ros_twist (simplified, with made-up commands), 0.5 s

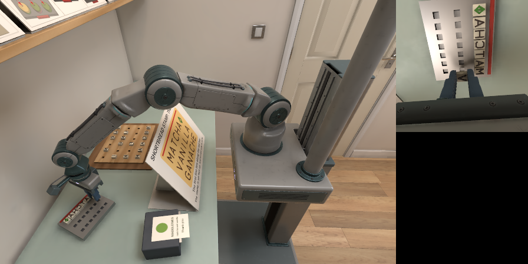R 690 208 57, 0 0 -100, 93 -36 0, 19. Base. Camera 265 620 710, 6 -77 -64, -100 -5 -3

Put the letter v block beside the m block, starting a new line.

twist: {linear: {x: -0.001, y: -0.002, z: -0.038}, angular: {x: 0.00, y: 0.00, z: 0.00}}
gripper: {position: 0.009}
cmd_vel: {linear: {x: 0.000, y: 0.000}, angular: {z: 0.000}}
